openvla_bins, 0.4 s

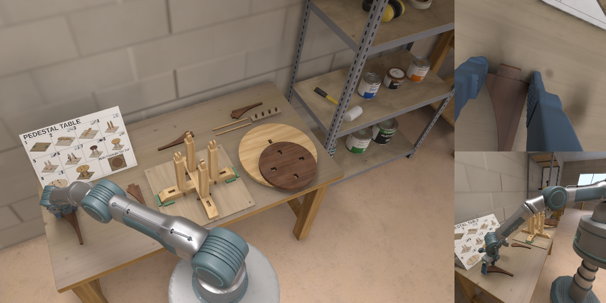R -670 244 1680, -6 29 95, 91 -39 18, 57. Base. Camera 2247, 2 -62 -79

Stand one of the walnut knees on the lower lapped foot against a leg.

168 139 96 126 140 145 140 128 128 128
